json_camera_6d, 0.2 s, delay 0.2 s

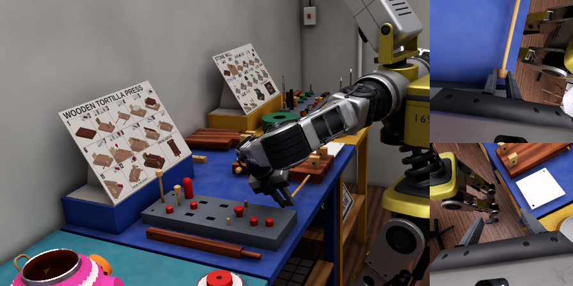R 610 -150 1666, -38 91 -18, -72 -16 68, 79. L 206 170 1296, 55 73 42, 78 -27 -56, 19. Base. Camera 643, -9 -94 -33
{"right": {"position": [0.610, -0.150, 1.666], "rotation": [-0.585, -0.384, -0.715, -0.719, -0.163, 0.675], "gripper": 0.079}, "left": {"position": [0.206, 0.170, 1.296], "rotation": [0.299, -0.635, 0.712, 0.781, -0.266, -0.565], "gripper": 0.019}, "base": [0.000, 0.000, 0.000]}

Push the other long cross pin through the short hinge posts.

{"right": {"position": [0.610, -0.150, 1.666], "rotation": [-0.584, -0.384, -0.715, -0.719, -0.163, 0.675], "gripper": 0.079}, "left": {"position": [0.214, 0.185, 1.304], "rotation": [0.279, -0.640, 0.715, 0.782, -0.281, -0.557], "gripper": 0.000}, "base": [0.000, 0.000, 0.000]}
